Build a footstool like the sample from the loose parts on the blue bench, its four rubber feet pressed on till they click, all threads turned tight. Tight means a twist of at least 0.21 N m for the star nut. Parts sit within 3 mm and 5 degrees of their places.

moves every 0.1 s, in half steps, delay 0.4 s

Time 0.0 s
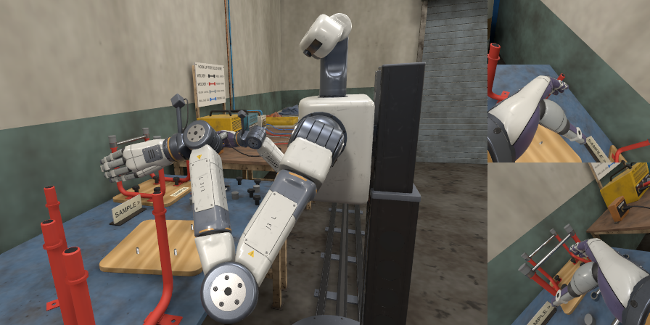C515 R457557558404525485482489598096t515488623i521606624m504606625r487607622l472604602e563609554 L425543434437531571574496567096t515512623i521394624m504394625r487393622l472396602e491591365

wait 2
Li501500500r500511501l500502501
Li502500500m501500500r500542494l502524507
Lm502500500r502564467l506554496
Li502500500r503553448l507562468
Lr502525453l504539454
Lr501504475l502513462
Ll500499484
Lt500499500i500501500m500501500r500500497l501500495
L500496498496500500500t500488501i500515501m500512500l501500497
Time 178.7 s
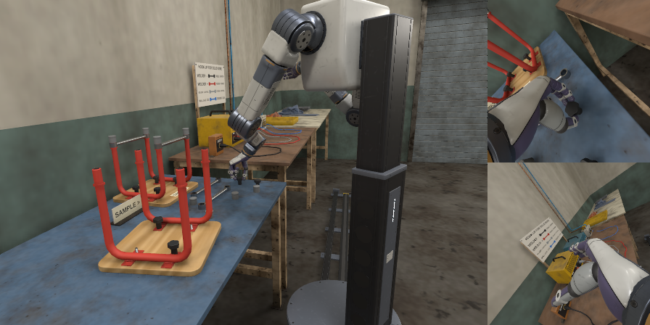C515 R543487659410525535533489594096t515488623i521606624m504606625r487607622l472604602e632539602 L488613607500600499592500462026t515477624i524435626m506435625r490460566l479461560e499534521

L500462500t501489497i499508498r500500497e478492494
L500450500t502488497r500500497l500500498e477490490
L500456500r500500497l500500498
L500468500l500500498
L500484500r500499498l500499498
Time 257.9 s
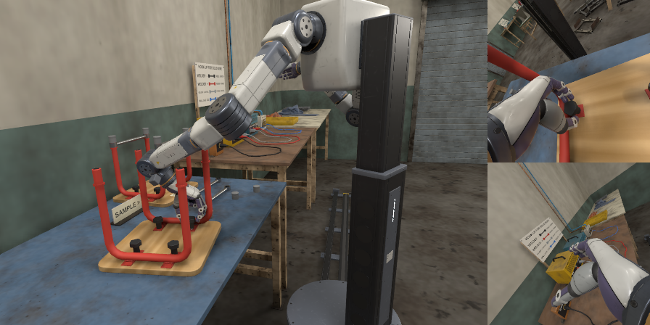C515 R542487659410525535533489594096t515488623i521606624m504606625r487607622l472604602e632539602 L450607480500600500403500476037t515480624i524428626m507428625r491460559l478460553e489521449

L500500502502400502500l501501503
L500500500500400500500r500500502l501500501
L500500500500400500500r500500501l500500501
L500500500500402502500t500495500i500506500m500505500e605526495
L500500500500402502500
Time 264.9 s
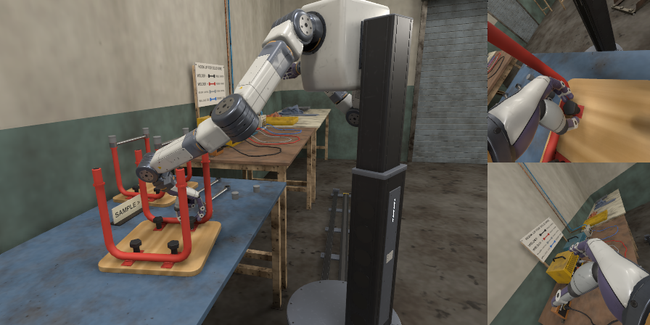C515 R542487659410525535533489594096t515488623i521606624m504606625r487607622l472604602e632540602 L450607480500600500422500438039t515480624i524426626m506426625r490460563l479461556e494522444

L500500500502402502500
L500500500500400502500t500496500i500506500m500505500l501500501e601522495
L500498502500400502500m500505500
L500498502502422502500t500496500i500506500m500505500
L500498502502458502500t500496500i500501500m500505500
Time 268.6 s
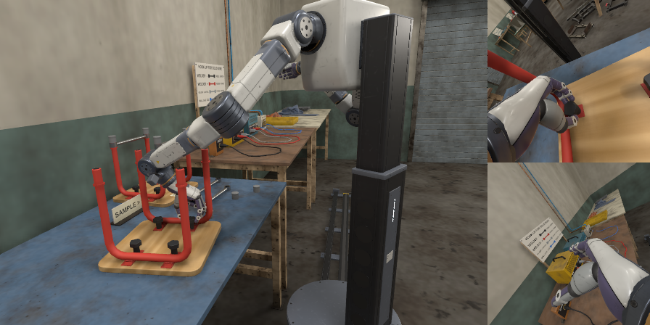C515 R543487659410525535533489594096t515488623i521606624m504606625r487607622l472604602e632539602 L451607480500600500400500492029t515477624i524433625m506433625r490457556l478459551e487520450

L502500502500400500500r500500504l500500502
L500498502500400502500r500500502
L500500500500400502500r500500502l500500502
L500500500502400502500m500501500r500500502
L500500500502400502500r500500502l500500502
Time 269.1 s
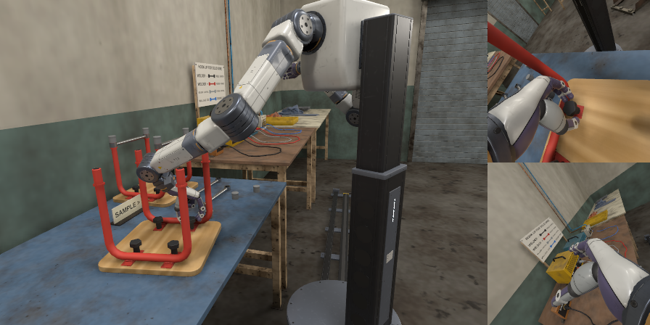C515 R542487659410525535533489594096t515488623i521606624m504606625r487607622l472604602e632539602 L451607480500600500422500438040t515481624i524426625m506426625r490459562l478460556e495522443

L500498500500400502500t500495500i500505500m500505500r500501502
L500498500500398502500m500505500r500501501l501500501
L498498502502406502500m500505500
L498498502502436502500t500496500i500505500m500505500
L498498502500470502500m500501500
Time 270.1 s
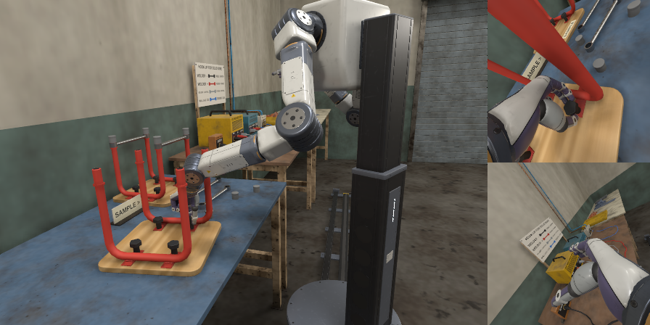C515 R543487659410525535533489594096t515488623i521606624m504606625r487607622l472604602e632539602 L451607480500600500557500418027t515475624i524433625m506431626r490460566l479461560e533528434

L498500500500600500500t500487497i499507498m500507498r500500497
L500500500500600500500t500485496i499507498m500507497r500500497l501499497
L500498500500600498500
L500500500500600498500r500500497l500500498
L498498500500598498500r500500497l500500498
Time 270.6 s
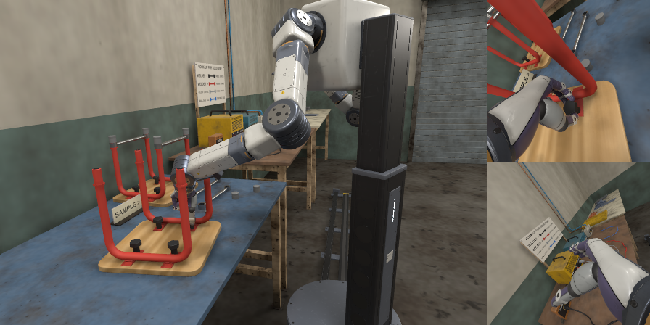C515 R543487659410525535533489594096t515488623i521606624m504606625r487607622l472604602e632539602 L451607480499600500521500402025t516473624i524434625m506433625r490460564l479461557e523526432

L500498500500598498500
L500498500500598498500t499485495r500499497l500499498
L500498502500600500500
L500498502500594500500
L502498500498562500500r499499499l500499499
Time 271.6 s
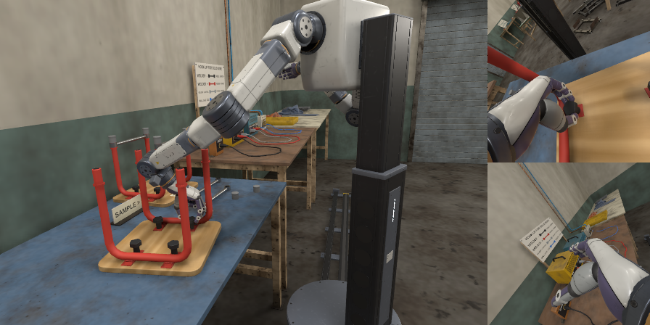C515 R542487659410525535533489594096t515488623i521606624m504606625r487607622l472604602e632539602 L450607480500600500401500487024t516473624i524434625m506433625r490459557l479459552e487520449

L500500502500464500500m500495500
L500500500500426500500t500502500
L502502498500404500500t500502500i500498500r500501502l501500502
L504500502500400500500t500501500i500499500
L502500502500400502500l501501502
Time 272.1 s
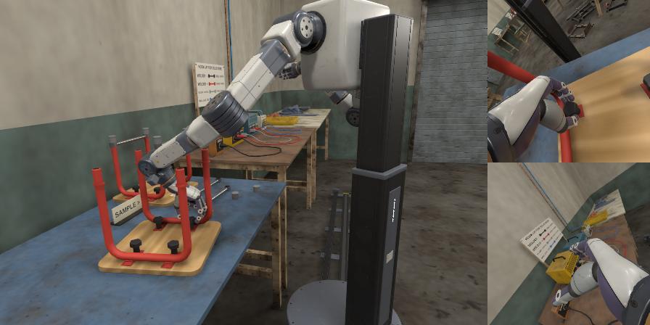C515 R543487659410525535533489594096t515488623i521606624m504606625r487607622l472604602e632539602 L451607480500600500400500491031t516477624i524431625m506430625r491460557l478460552e487520450

L500498502500400502500t500501500i500499500r499499504l500502503
L500500500502400502500r499499504l500502503
L500500500502400502500r499500504
L500500500500398500500l500500502
L500500500500400500500t500495500i500505500m500505500r500500504l500499503
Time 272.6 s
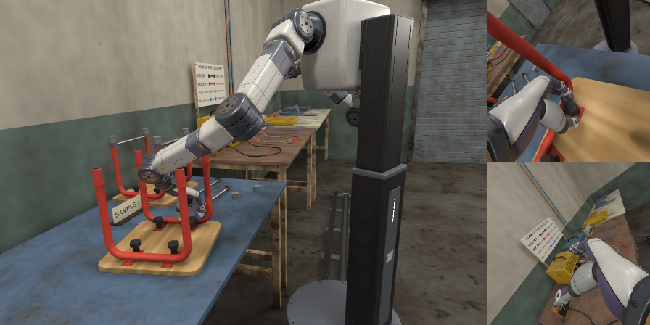C515 R543487659410525535533489594096t515488623i521606624m504606625r487607622l472604602e632539602 L451607480500600500433500425037t516479624i524427625m506427625r491461559l479460554e498522441

L500500500500400502500
L500500500500406502500m500505500
L500498502502440502500t499496500i500505500m500505500
L500498502502476502500t499496500i500505500m500501500
Lt500499500
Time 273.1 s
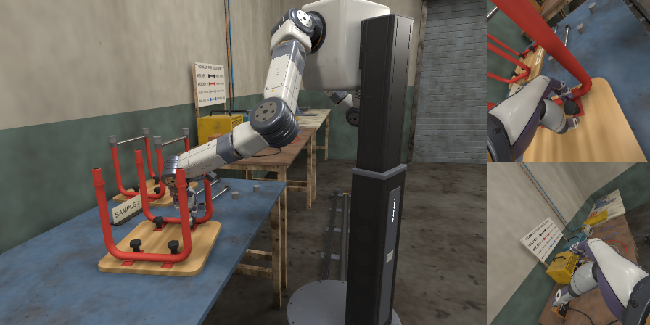C515 R543487659410525535533489594096t515488623i521606624m504606625r487607622l472604602e632539602 L451607480501600500514499401037t516479624i524427625m506428625r490460564l478461558e520525433

Lt500497500i499501500m500503499
Lt501491498i499503499m500507498r500500498l501500498
Lt501487497i499505499m500508498r500500497e507510511
Ll501500497e521530532
Lt501487497i499507499m499508498r500500497l501500497e532544553
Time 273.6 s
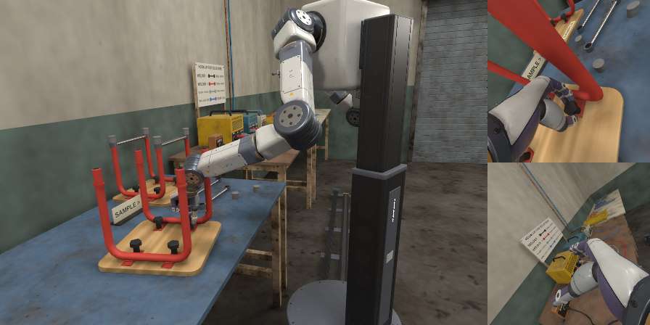C515 R543487659410525535533489594096t515488623i521606624m504606625r487607622l472604602e632539602 L451607480500600500556500417027t515475625i524434626m506431626r490460566l478461560e532527432

L498500500i499507498m499508497r500500497e533548563
Lr500500497l500500498e526546567
Lt501486496m500508497r500500497l500500498e521538562
L500500500t501485496i499507498l500500498
Lr500499497l500499498
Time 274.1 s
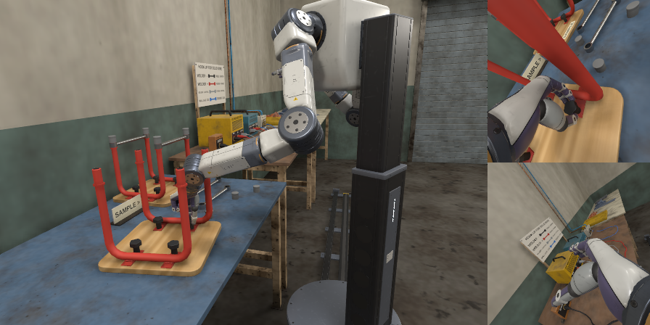C515 R543487659410525535533489594096t515488623i521606624m504606625r487607622l472604602e632539602 L451607480500600501556501417025t515473624i524434626m506433626r490460563l479461556e537534441

Lm500508497l500499498
Lt501484496r500499498l500499498
Lm500509497r500499498
L500500500498502500500i498508498l500499499
L500502500498530500500t501483495r499499499
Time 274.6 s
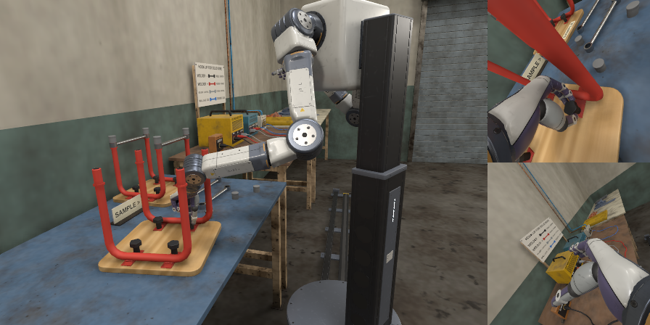C515 R542487659410525535533489594096t515488623i521606624m504606625r487607622l472604602e632539602 L451607480500600500556500417024t515473624i524435625m506433625r490460559l479460554e540539449

L500502498500570500500r499499499e433480468
L500502498500594500500t501482495r499498499
L500500500500600498500
L500500500500600498500
L500500500500602498500
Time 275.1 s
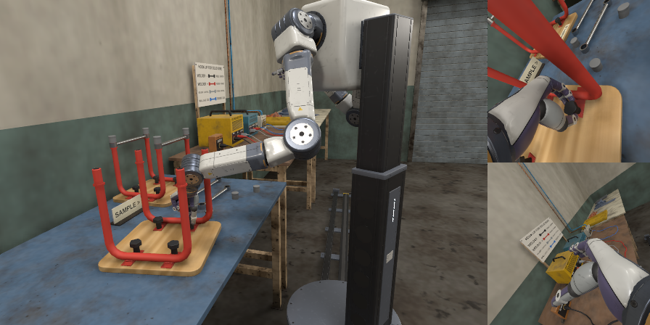C515 R543487659410525535533489594096t515488623i521606624m504606625r487607622l472604602e632539602 L451607480499600499536500407024t515473624i524435625m506433625r490458556l478459551e533537446

L500500500500602498500
L500500500500602498500
L500500500500602500500
L500500500500596500500
L500500500500570498500
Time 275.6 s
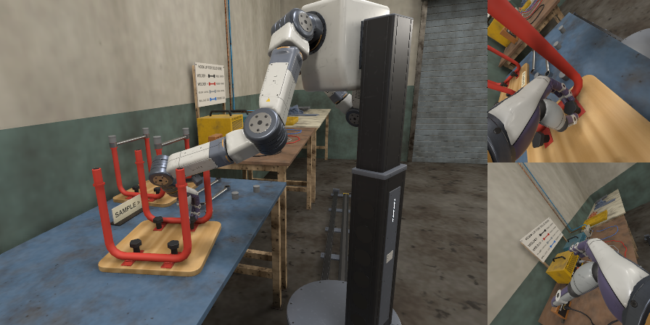C515 R543487659410525535533489594096t515488623i521606624m504606625r487607622l472604602e632539602 L451607480499600500459500409024t516473624i523435625m506433625r490457556l478459551e513531443

L500500500500532498500t499485496i499507498m500507498
L500500500500510500500t500494499i500503499m500503499
Lt500501500i500499500m500499500
L500500500500502500500t500503500i500497500m500497500
Lt500504500i500495500m500495500
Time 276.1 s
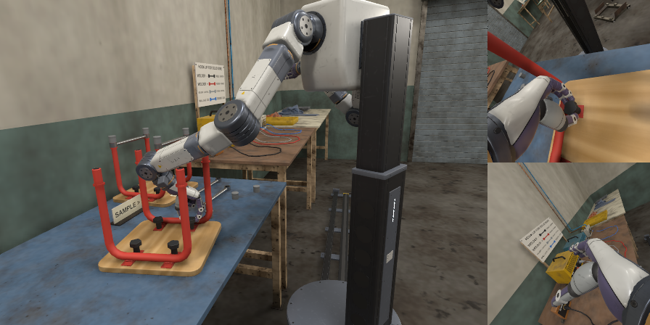C515 R542487659410525535533489594096t515488623i521606624m504606625r487607622l472604602e632539602 L450607480500600500408500462024t516473624i523435625m506433625r490457556l478459551e495526449

L500502500500472500500t500506500i500492500m500493500r500502504l500501502
L500502500500434500500i500494500r500501503l501502505
L502500500500408500500t499503500i500497500m500497500r500502507l500501504
L502498498500400500500e579526473
L502500500500400502500m500501500r500500504l500500502
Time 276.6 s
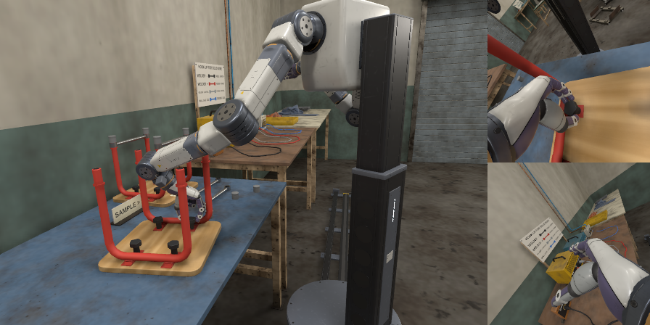C515 R543487659410525535533489594096t515488623i521606624m504606625r487607622l472604602e632539602 L450607480500600500407500463032t516477625i524431625m506430626r490457556l478459551e494526450

L500500500500400502500t500499500r500500502
L498500500500402502500r500500502
L500500500500402500500l501500502
L500500500500402502500r500500502
L500500500500400502500t500496500i500504500m500504500l501501502e604530531
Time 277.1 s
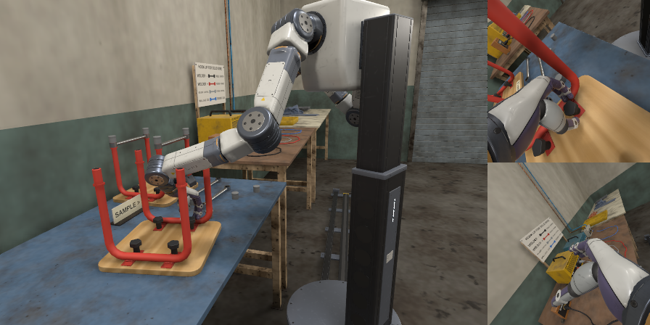C515 R543487659410525535533489594096t515488623i521606624m504606625r487607622l472604602e632540602 L451607480500600500462500407040t515481625i524426625m506426626r490459563l478460556e509531444

L500500500500402502500t500494500i500505500m500506500
L502500502500402502500i500505500e588524546
L500498502500430502500t500495500i500505500m500506500e558508523
L500500502500466502500t500495500i500506500m500501500e524498502
L498500502500488502500t500495500i500501500e505494492
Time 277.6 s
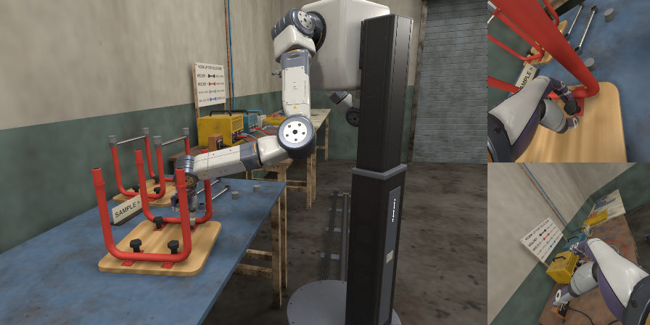C515 R543487659410525535533489594096t515488623i521606624m504606625r487607622l472604602e632539602 L450607480500600500546500411035t515478625i524428626m506428626r490459566l479461559e533537445

L500502500t500494498i499503499m500503498e499494486
L500502500498528500500t501487496i499506498m500507497r500500497l500499498e472480457
L500502500498568500500t502482494i498510497m500510496l501500497
L500502500500592500500t502483495m500509497r500500497e409458438
L500500500502598498500r500500497l501499498
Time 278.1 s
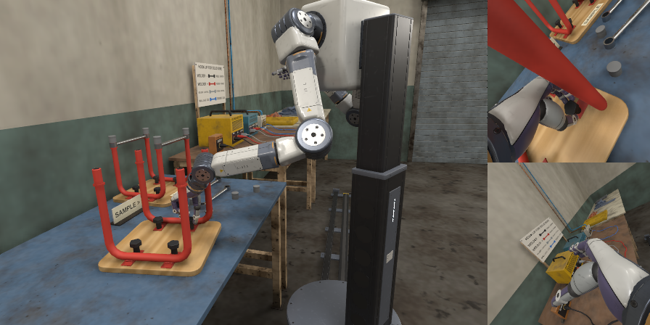C515 R543487659410525535533489594096t515488623i521606624m504606625r487607622l472604602e632539602 L451607480500600500579500438027t515474625i524432626m506432626r490459566l479461559e546539450

L500500502502598498500i499509498r500500497l501500498
L500500502500600500500l500500498
L500500500500600500500r500500497l500500498
L500500500500598498500
L502500500500598498500t501483495r500499497l500499498
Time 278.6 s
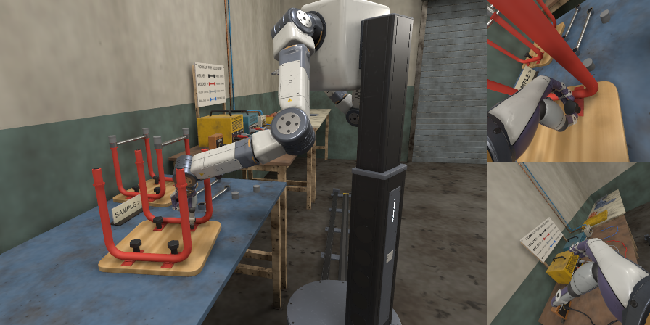C515 R542487659410525535533489594096t515488623i521606624m504606625r487607622l472604602e632539602 L450607480500600500526500403024t516472624i524433625m506433625r490459562l479460556e530531438

L502500500500598500500
L502500500500600500500
L502498500500596500500m500507498r500499498l500499499
L500498500500568498500
L500500500500532498500t501485496i499506498m500506498
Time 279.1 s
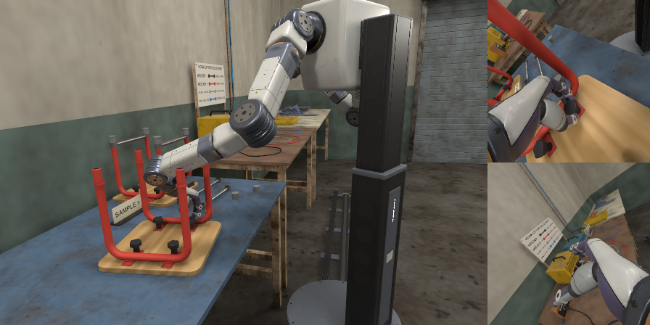C515 R542487659410525535533489594096t515488623i521606624m504606625r487607622l472604602e632539602 L450607480499600500443500418024t515473624i524434625m506434625r490459558l479460553e505526440

L502500498500510500500t500494498i500503499m500502499r500500501
L502500498500504500500t500501500i500499500m500499500r500501501l500501501
L502500500498504500500t500503500i500497500m500497500
L500500500t500504500i500495500m500495500
L500500500500472500500t500506500i500494500m500493500r500500502l501501502
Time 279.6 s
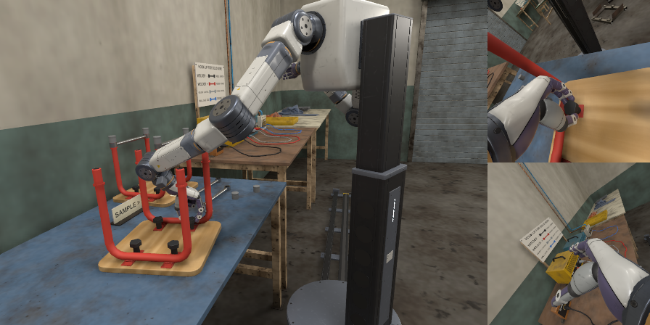C515 R542487659410525535533489594096t515488623i521606624m504606625r487607622l472604602e632539602 L450607480500600501407500462024t515473624i524433625m506434625r490458556l478459552e492523448

L500500500500432500500l501501504
L502500500500406502500t500502500m501496500r500501506l501501503
L500500500500400502500m501499500
L500500500502400502500m500501500r500500504l500500502
L498500500502400502500m500501500r500500502
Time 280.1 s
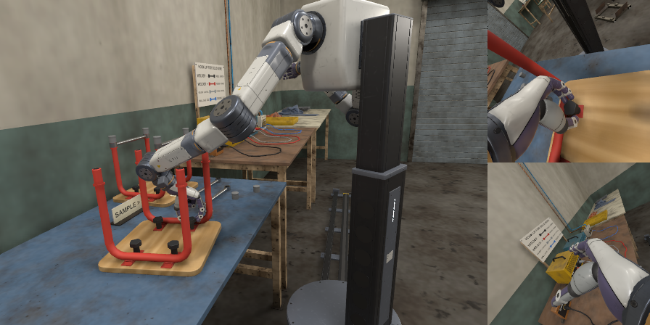C515 R542487659410525535533489594096t515488623i521606624m504606625r487607622l472604602e632539602 L451608480500600500412500453036t515479624i524428625m506428625r490459559l478460553e492523447

L500500500500400500500r500500502
L500500500500400500500l500500502
L500498500500400502500e604526499
L500498500500400502500t500497500i500503500m500504500r500500501l500500502
L500500502500400502500t500495500i500505500m500505500
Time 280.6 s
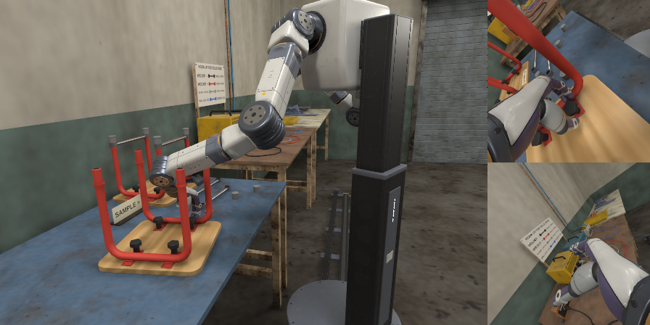C515 R542487659410525535533489594096t515488623i521606624m504606625r487607622l472604602e632539602 L450608480500600500479500402039t515480624i524427625m506426625r490460564l478461557e510527438

L498500502500404502500m500505500e596536550
L498498502500432504500t500496500i500505500m500505500
L500498502500468502500t500496500i499500500m499500500
Lm500499500
Lt500499500i499502500m500502500
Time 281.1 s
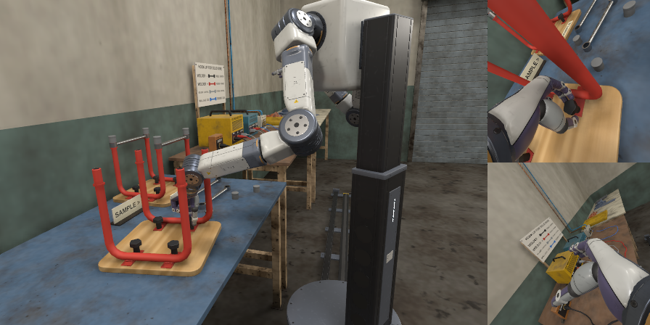C515 R543487659410525535533489594096t515488623i521606624m504606625r487607622l472604602e632539602 L451608480501600500561499421032t515477624i524430625m506430625r490460566l478461559e535533439

Lt501493498i500506499m500506498r500500498l501500499
L500500502500516500500i500505499r500500497l501500497
L500502502500556500500t501492498i500505499
L500502500500590500500t501490498i499505499r500500497e409458442
L500500498500606500500t501489498i499505499m500505499r500500497l501499498
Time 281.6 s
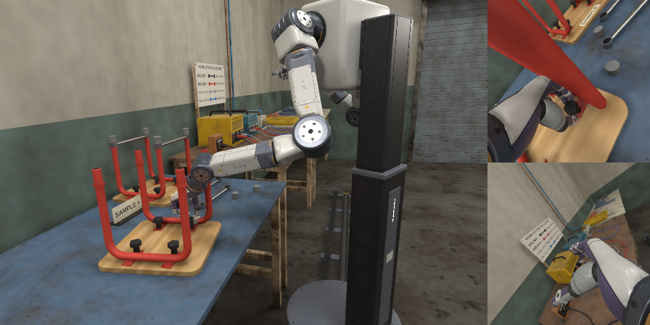C515 R542487659410525535533489594096t515488623i521606624m504606625r487607622l472604602e632539602 L451607480500600500577500436028t515474624i523431626m506431626r490460566l478461560e544537445

L500500500500610500500t500487497i499506499l501499498
L500500500500610500500t500486496i499507498m500506498r500500497l500499498
L500500500500608498500t500485496i499508498m500507498r500500497l500500498
L500500500500608498500l500500498
L500500500500610498500r500499497l500500498
